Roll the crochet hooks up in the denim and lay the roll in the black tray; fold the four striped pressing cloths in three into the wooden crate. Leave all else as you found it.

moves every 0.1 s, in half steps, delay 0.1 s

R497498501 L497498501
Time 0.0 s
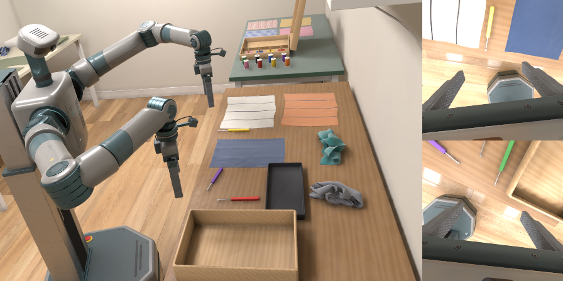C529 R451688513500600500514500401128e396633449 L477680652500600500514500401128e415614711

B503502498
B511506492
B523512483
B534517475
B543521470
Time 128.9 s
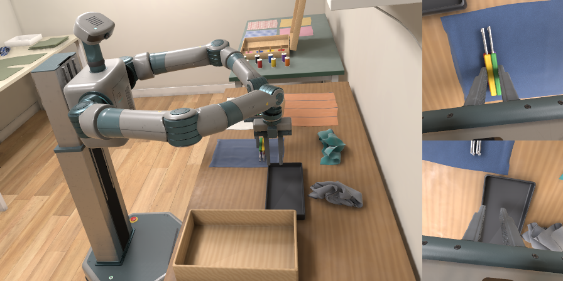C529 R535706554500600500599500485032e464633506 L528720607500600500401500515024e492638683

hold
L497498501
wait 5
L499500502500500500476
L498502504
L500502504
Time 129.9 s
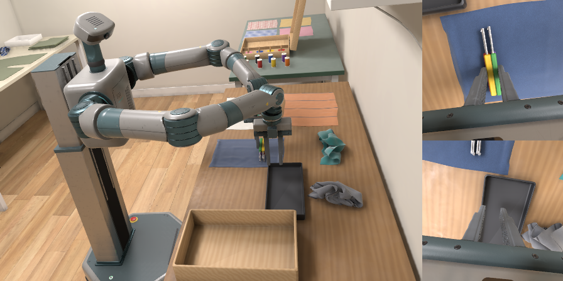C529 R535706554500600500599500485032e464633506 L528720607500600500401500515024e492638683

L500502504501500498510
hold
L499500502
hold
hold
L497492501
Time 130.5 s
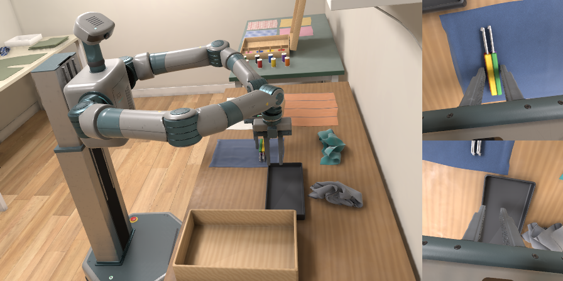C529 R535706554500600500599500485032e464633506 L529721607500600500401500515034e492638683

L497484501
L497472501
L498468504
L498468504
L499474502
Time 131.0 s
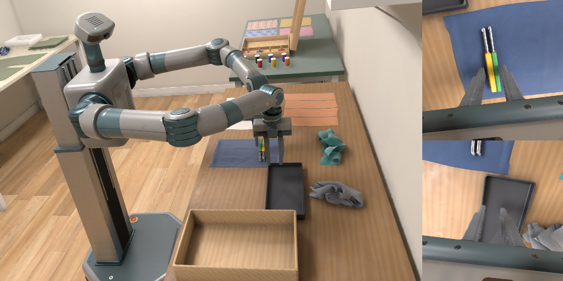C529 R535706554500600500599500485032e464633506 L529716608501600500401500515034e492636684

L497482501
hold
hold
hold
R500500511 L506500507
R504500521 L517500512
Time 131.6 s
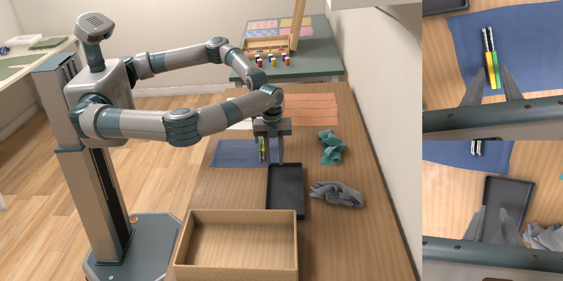C529 R535706554500600500599500485032e464633506 L529714608500600500401500515034e492635684

R510504537 L530500520
R515506550 L542500528
R518508563 L551502534
R517510569 L554502535e501506492
R517512569 L551502529e500508489
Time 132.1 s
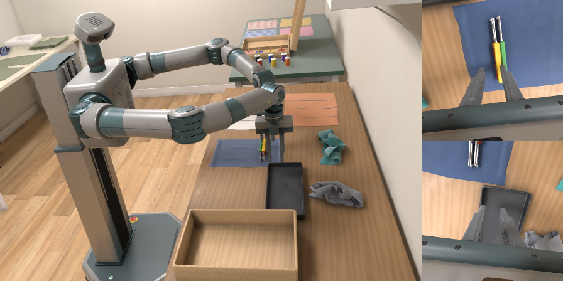C529 R538708564500600500599500485032e469634515 L537715613500600500401500515034e492637685

R515514566 L545500522
R514516561e527512558 L533504515
R513522558e525514557 L526508510
R513530554 L519514506
R510536551 L517518506500500500497
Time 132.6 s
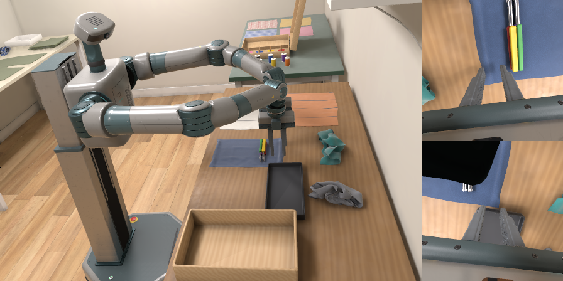C529 R541712577500600500599500485032e473636524 L545716616500600500401500515034e492638683

R508536541 L514520504500500500497
R506532531 L510520502
R503530519 L504518500
R500526509 L500518500
R499524502 L497520501
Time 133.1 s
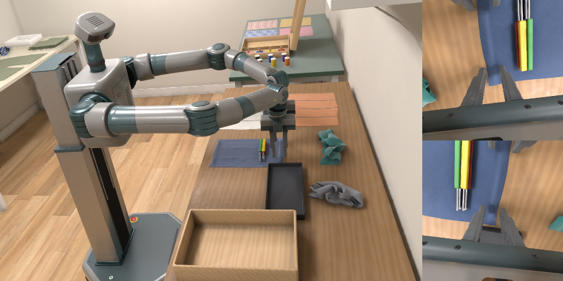C529 R543720585500600500599500485032e476642533 L549721617500600500401500515031e492642681

R497522501 L497520501
R497518501 L497516501
R497512501 L498510499
hold
L498506499
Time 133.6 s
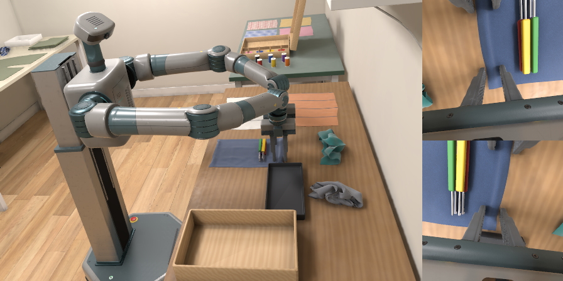C529 R543724585500600500599500485032e477644533 L548724617500600500401500515031e492644680

hold
hold
R498504499500500500497 L497506501500500500497
hold
R496504500500500500496 L496506500499500497495
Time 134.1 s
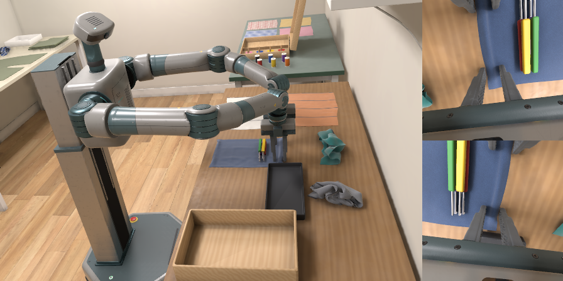C529 R543724585500600500599500485029e477644533 L548724617499600500401499516028e492644680

hold
R496504500498500499496 L496506500500500500496
R493504501 L493506501500500500500
R493504501500500500497 L493506501500500500497
R491504500 L490506502
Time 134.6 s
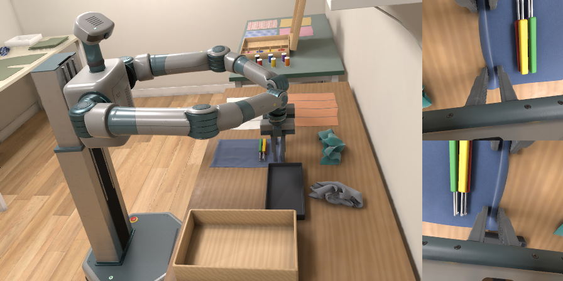C529 R542724586500600500599500485018e476644533 L548724617500600500401500515018e492644681

R491504500500500500497 L490506502500500500497
R488504501 L488506501
R490504502500500500497 L490506502500500500497
R491504500 L490506502
R491504500500500500497 L492506503500500500497
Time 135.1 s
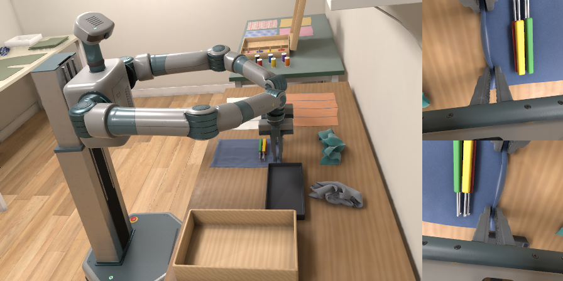C529 R541724586500600500599500485011e476644531 L546724617500600500401500516011e492643682

L490506502
R494504499e501498503
hold
hold
hold
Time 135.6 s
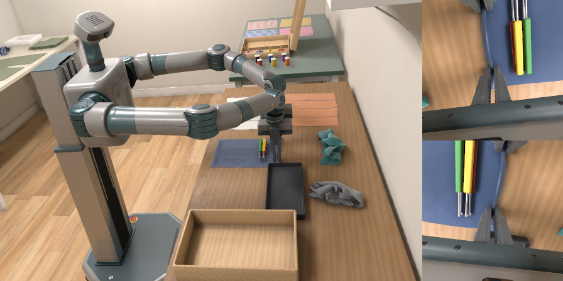C529 R540724586500600500599500485008e476643531 L546724617500600500401500516008e492643683

R496504500500500500497 L495506502500500500497
hold
R494504499
hold
R496504500
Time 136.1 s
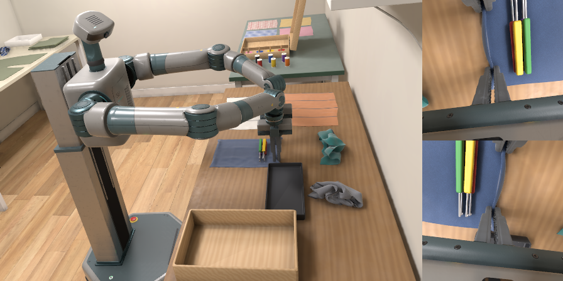C529 R540724586500600500599500484006e476643530 L545724617500600500401500516007e492643683

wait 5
R496498500 L495502502
R496494500 L492496503
R496486500 L490488502
R496478500 L490480502
R496474500500500496500 L490476502500500496500
R493476501498500490500 L489476504500500491500
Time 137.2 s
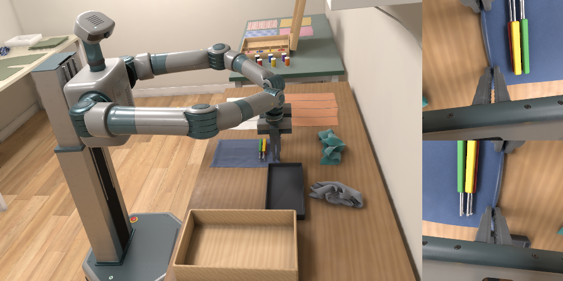C529 R540722586500600500599500485006e476641530 L544722618500600500401500516007e492641685

R488478501496500485500 L488478503498500484500e497478531
R487478501496500479500 L488478503496500479500e496474538
R486478502496500474500 L486478502494500475500e495470540
R484480502494500473500e485478469 L485480504494500473500e494478543
R483482503495500472500e487474475 L483480503495500472500e494478539
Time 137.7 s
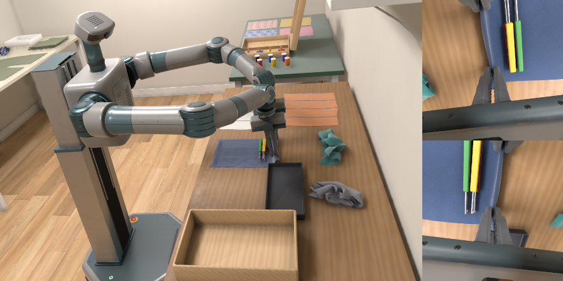C529 R537718586515599498598485485003e473636523 L542718618515599498402515515006e491635694

R481482503495500472500 L481482504495500472500
R477486503494500469500 L476486505494500469500
R474486504494500469500 L474486504494500469500
R474488504494500469500 L474488504494500469500
R476490505494500469500 L477490503494500469500
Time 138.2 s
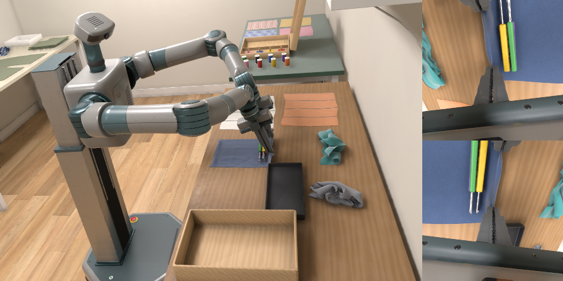C529 R533714587538592494591462486003e470632517 L538715619538592494409538514003e489630703

R479494504494500469500 L479494504494500469500
R481496503495500472500 L481498503495500472500
R484498502494500473500 L483498503494500473500
R484498502496500474500 L484498502496500474500
R486498502496500474500 L486498502496500474500
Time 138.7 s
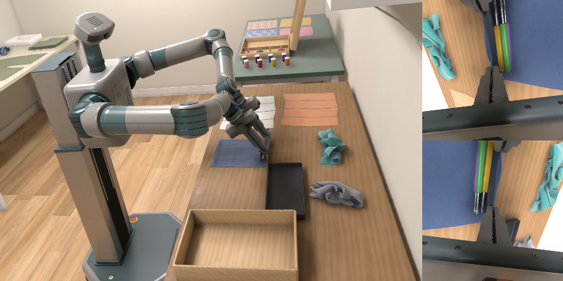C529 R530713587556583491582444487003e469632516 L534714619556583491418556513003e489632706

R486498502495500476500 L486498502495500476500e502516501
R488500501495500476500 L488500503495500476500
R488502501495500478500 L490500502497500477500
R491502500496500479500 L490504502498500479500
R491502500496500481500 L491502500497500481500
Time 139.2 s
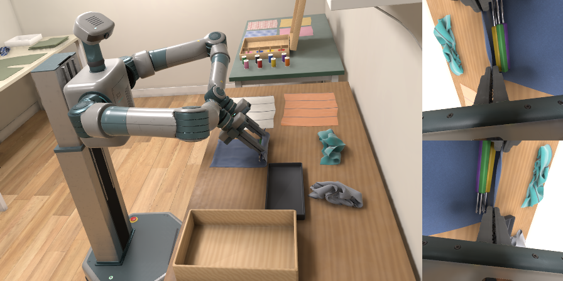C529 R527714588571569489568428490003e470637517 L531714620571569489432572511003e489637706

R491502500497500483500 L491502500497500483500
R492500503499500488500e505510509 L493502501497498488500
R495500502499500493500
R497498501 L497498501
L497498501501500498500
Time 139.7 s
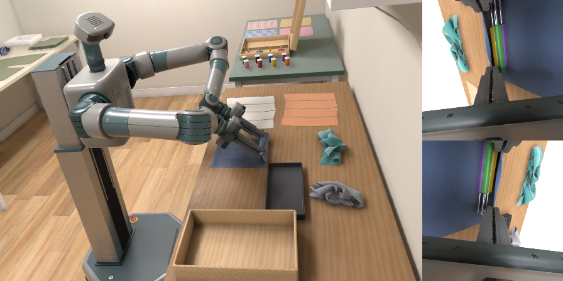C529 R526714588578562488561421491003e471640518 L530715620578562488439579509003e490640705

hold
hold
R500496500500500500506
R501494498500500500512
R503492499
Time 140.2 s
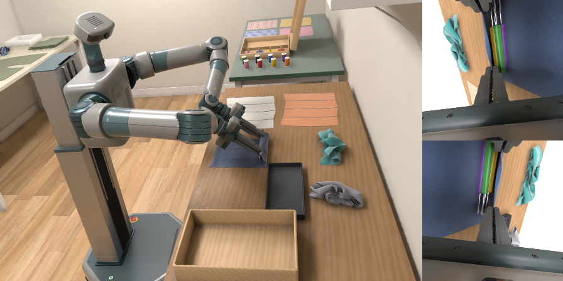C529 R526714588578562488561421491015e471639518 L530715620578561488439579509003e490640705

R504490500500500500508
R506488501
R507486499501500498507
R504488500
R503492499
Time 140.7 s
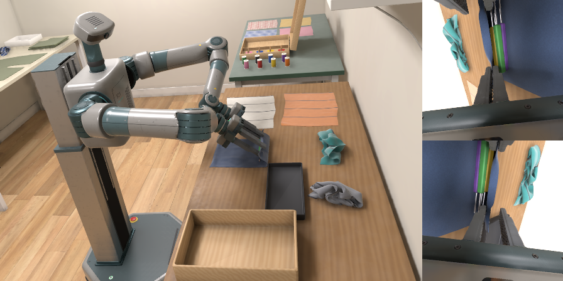C529 R527712588578561488561421491030e471638518 L530715620578561488439579509003e490640705

R500494500500500500500
hold
R496498500499500502500
R490498502500500504500
R483498503500500509500
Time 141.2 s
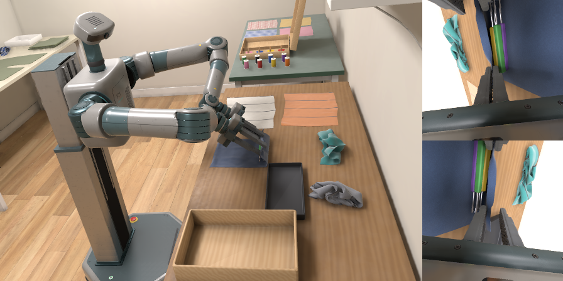C529 R527711588578562488561421491030e471638517 L530715620578561488439579509003e490640705

R478498505502500514504
R474498504503500517500
R474498504504500519500
R477498503504500521500
R481498503504500521500
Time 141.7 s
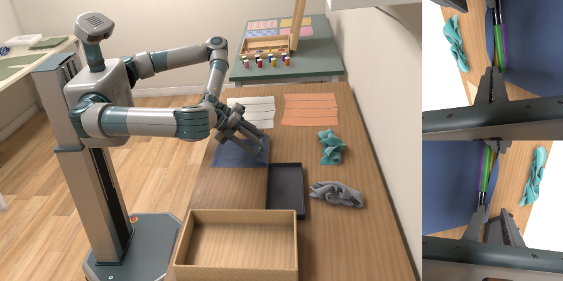C529 R523711589570571490570429489034e470635516 L530715620578561488439579509003e490640705

R486498502504500521500
R490498502504500521500e495480496
R496500500504500526500
R497500501506500527500
R496502500505500528500
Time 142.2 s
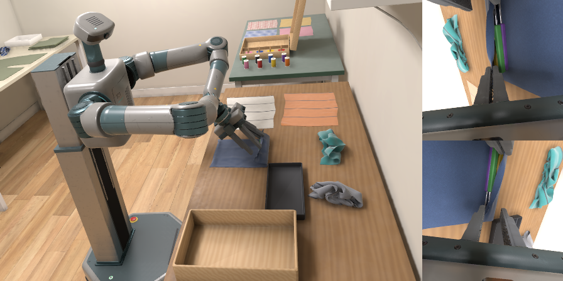C529 R521712589556582491581443488034e469631515 L530715620578561488439579509003e490640705

R496504500504500530504
R495504502506500531500
R497504503506500531500
R497504501506500531500
R497506501506500531500
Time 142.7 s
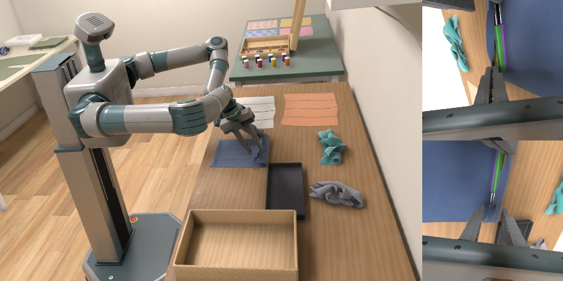C529 R520713589536593494592464486038e469630515 L530715620578561488439579509003e490640705

R497504503506500531500
R495506502506500531500
R496506500506500531500
R496508498505500533500
R496508500505500533500
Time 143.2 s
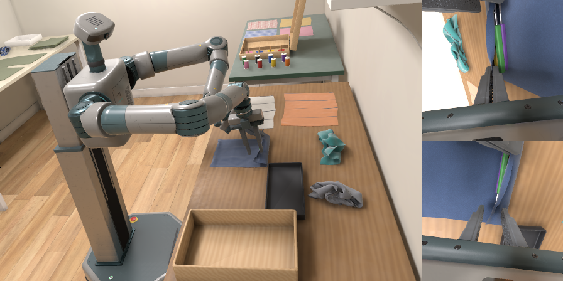C529 R520715589512599498598488485038e470633518 L530715620578561488439579509003e490640705

R495510502505500533500e517522531
R497508503506500527500e514516528
R497504501504500519500e512516523
hold
hold
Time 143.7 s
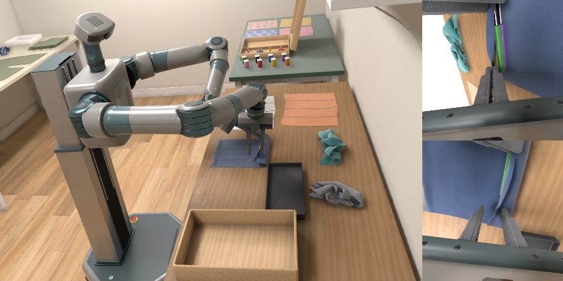C529 R520717589491600502598510485038e473636523 L530715620578561488439579509003e490640705

hold
hold
hold
hold
L500496500500500500506
L502494501500500500512
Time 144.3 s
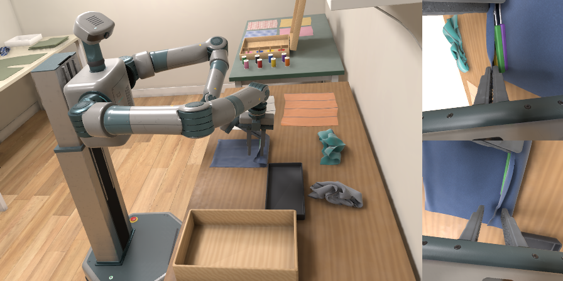C529 R520717589490599502598510485038e473636523 L530715620578561488439579509003e490640705

L504492500
L504490500500500500507
L505488498
L505488498500500500508
L505488498
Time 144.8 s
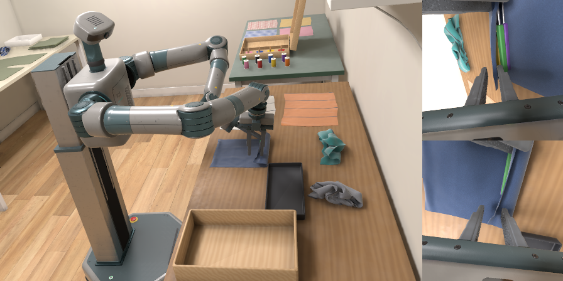C529 R520717589490599502598510485038e473636523 L532713620578562488439579509030e490639705

hold
L502494501
L499496502
L495496502499500502500
L490498502500500504500
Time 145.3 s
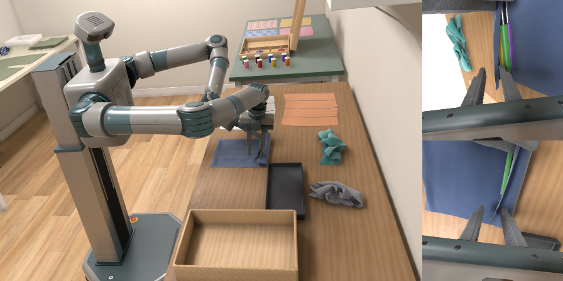C529 R520717589490599502598510485038e473636523 L532712620578562488439579509030e489638706

L484498502502500510500
L477498503503500512504
L474496504503500517500e497476501
L473498506503500519500
L478496505504500521500
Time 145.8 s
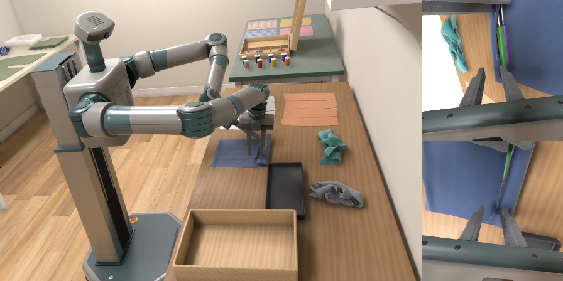C529 R520717589490599502598510485038e473637523 L529712620572568489432573510034e489634706

L481498503504500521500
L487498501504500521500
L491500500503500523500
L496500500504500526500
L496502500505500528500
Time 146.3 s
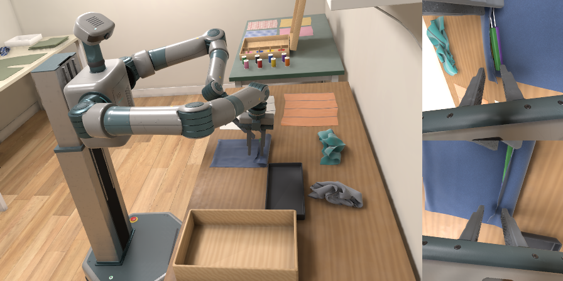C529 R520717589490599502598510485038e473637523 L526712621560580491421560512034e488630707

L496502500507500529500
L496502500506500531504
L496502500506500531500
L496504500504500530500e502496490
L496506500504500530500
